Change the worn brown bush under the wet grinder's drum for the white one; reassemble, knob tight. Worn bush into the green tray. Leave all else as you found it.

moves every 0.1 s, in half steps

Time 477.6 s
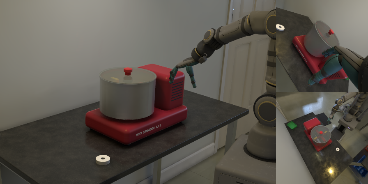C519 R550617627500600500412500548080t513490603i518589604m503590605e613543554

R499500502
R499496502
R499484502e500484500
R500468500e500466500
R500450500e500450500
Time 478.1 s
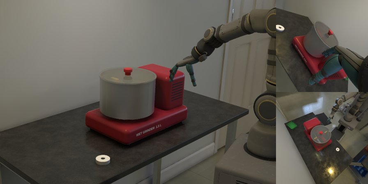C519 R550615627500600500412500548080t513490603i518589604m503590605e614541554

R500438500e504446498
R499436502e504446498
R499438502e501448498
R499446502e500448500
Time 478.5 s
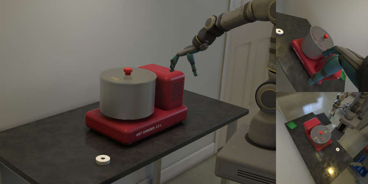C519 R550605627500600500412500548080t513490603i518589604m503590605e614532554

R500450500e500448500
R500450500e500448500
R500448500e500448500
R499448502e500448500
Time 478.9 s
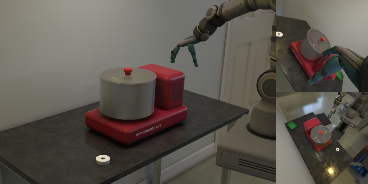C519 R550596627500600500412500548080t513490603i518589604m503590605e614523554

R499456502e496448502
R499470502e495456504
hold
hold
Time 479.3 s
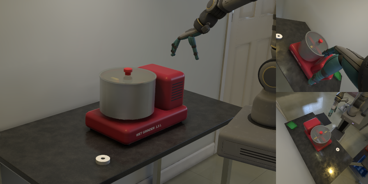C519 R550588627500600500412500548080t513490603i518589604m503590605e613515554

hold
hold
hold
hold
B506498496
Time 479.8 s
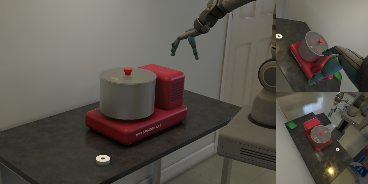C519 R550588627500600500412500548080t513490603i518589604m503590605e613515554

B517494488
B532490478
B544486469
B554482463
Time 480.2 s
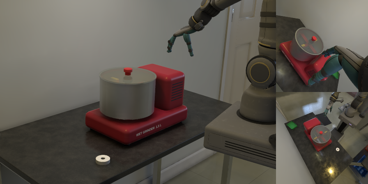C519 R546588642500600500416500554080t513490603i518589604m503590605e606515564

B559479458
B561478457
B560479457
B556481461
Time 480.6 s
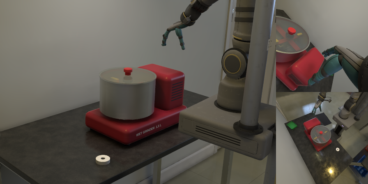C519 R542588671500600500423500564080t513490603i518589604m503590605e592515585

B548484466
B536488474
B523493483
hold
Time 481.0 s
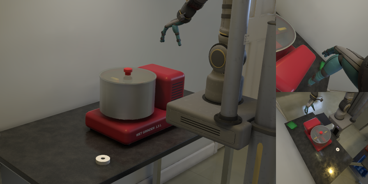C519 R541589687500600500427500568080t513490603i518589604m503590605e585515601

hold
hold
hold
hold
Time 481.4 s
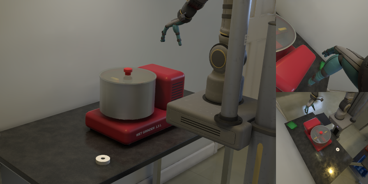C519 R541588687500600500427500569080t513490603i518589604m503590605e584515601

E503502
E519514
E544532
E563547
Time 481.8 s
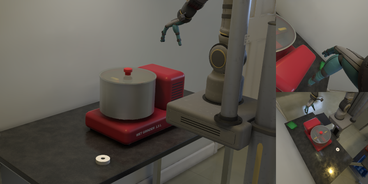C519 R541588687500600500427500569080t513490603i518589604m503590605e584515601

E563547
hold
hold
hold
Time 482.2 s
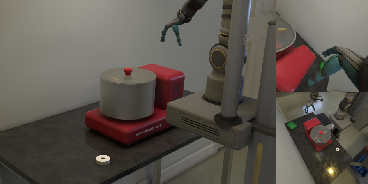C519 R541588687500600500427500569080t513490603i518589604m503590605e584515601

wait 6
Ri501500500m501500500
Ri502500500
Rm502500500
hold
hold
hold
hold
R486502488500504500500t500503501i500494501m500496500
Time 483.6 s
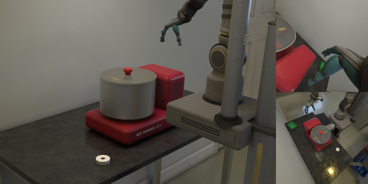C519 R541588687500600500427500569080t513490603i520589604m505590605e584515601

R469504474500508500500t500509501i500488501m500491500
R446506452500516500500t500511501i500486501m500488500
R430510436500520500500t500512500i500494500m500488500
R416510424500524500500t500504500i500496500m500495500
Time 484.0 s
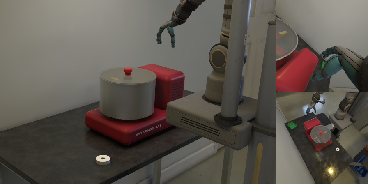C519 R535589681500600500432500573066t513499605i520576606m505580605e586515597

R408512419500526500500t500504500m500495500
R405512416499528502500t500508500i500495500m500496500
R405512416499528502500t500502500i500499500m500498500
R406512415499528502500t500508500i500497500m500496500
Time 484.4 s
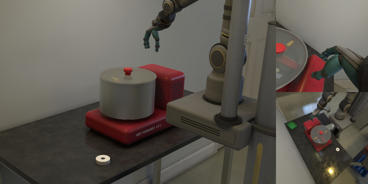C519 R518592665500600500445500584053t513507605i520572606m505573605e585515593

R406512415500528500500t500498500i500501500m500501500
R411512421499528502500m500501500
R418510428499524502500
R436508445499520502500
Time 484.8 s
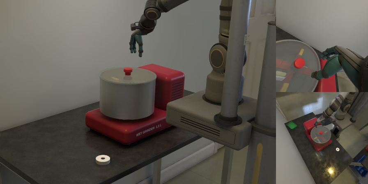C519 R502594651501600500459500591055t513506605i520573606m505574605e579515596

R453506460499514502500
R474504477
hold
hold
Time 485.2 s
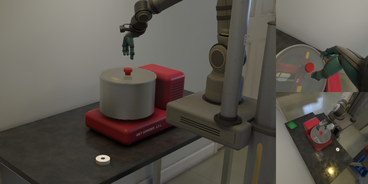C519 R496594645500600500465500594055t513505605i520573606m505574605e576516599

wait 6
R500500503
hold
hold
R498520506t500504500i500496500m500496500
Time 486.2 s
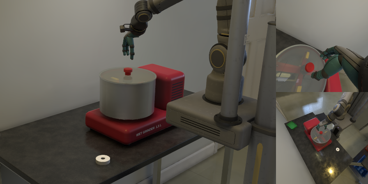C519 R496595646500600500465500594055t513505605i520573606m505574605e576516599

R496540509501502498500t500510500m500495500
R496562509t500501500i500499500m500498500
R497568508t500506500i500497500m500496500
R499566504t500498500i500499500m500499500
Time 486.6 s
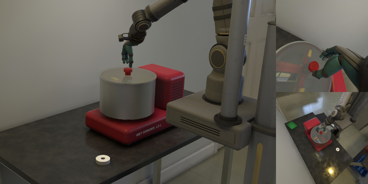C519 R495605647501600500466500594046t513511605i520570606m505569605e572517604

R500554503
R502534501m500501500
hold
hold
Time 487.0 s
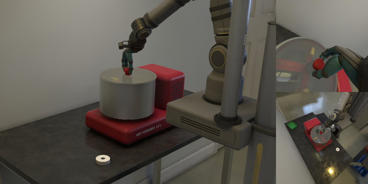C519 R496610647501600500466500594047t513509605i520569606m505569605e569518607

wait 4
Rt500504500i500495500m500495500
hold
Rt500505500m500495500
Rt500504500i500494500m500495500
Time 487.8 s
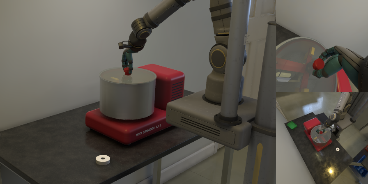C519 R496610647501600500466500594039t513512605i520565606m505565605e569518607

Rt500504500m500495500
Rt500504500i500494500m500495500
Rt500499500i500494500m500495500
Rt500499500i500499500m500495500
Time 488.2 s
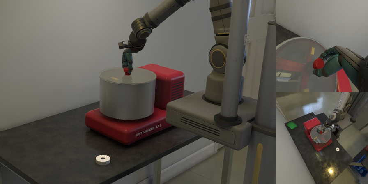C519 R496610647501600500466500594032t513515605i520559606m505560605e569518607

Rm500495500
Rt500502499i500498499m500499499
Rt501511498i500493498m500497498
Rt501518496i499490498m500494497
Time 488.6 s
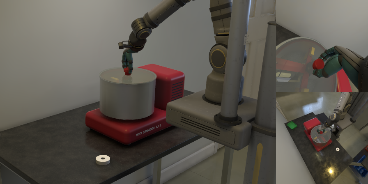C519 R496610647501600500466500594031t513513605i520558605m505558605e569518607

Rt501519496i499490498m500492497
Rt501515497i499492498m500494498
R499488502
R499466502
R506446516502498501500t501516497i499492498m500494498
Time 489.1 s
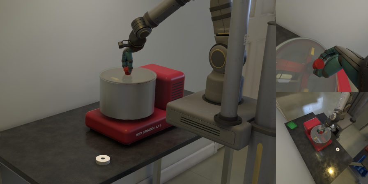C519 R495609647501600500465500594029t513515604i520557605m506557605e569517606

R519436540502496501500t502518497i499491498m499493498
R537446572500492500500t502520495i498490497m499492497
R553466598500490500500t502521495i498489497m499491497
R564484615500488500500
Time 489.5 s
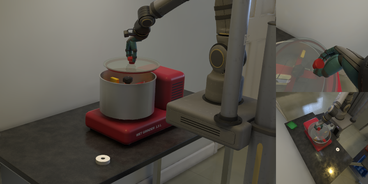C519 R500600656500600501462500592028t513516604i520557605m505557605e575516602

R570496624500486500500t502520495
R572498624500486500500
R579498621500486500500
R584498617502484501500
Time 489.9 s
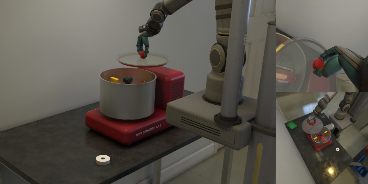C519 R511599675500600500456500590028t513516604i520557605m505557605e576516606

R589498613502484501500
R593498608503484500500
R596498604501484498500
R603498596501482498500e545516558
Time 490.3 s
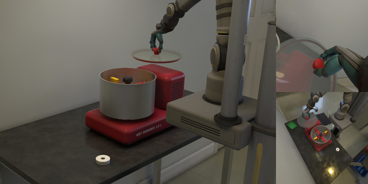C519 R528599696500600500447500585028t513516604i520557605m505557605e579518615

R609498588500482500500
R617498581500482500500
R620498576502482501500
R619504573502482501500
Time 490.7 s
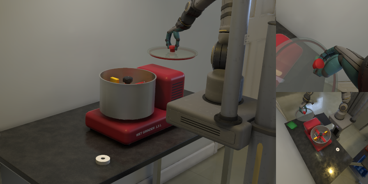C519 R548599711500600500438500578028t513516604i520557605m505557605e589522624

R620516569500484500500
R608542558501486498500
R591576544501488498500
R570606529501490498500
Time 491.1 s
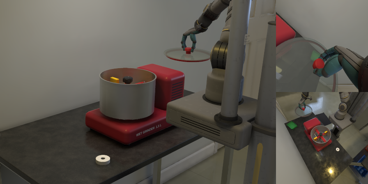C519 R567606722500600501431499573028t513516604i520557605m505557605e600529633

R555622519500492500500
R549630514500494500500
R545632509500494500500
R545632509
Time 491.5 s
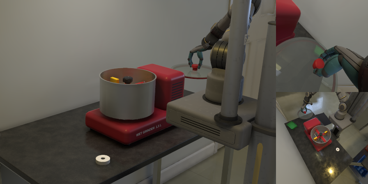C519 R576628725499600500428499569028t513516604i520557605m505557605e608541642

R543630508501496498500
R542630510501496498500
R542628510500494500500
R533620508
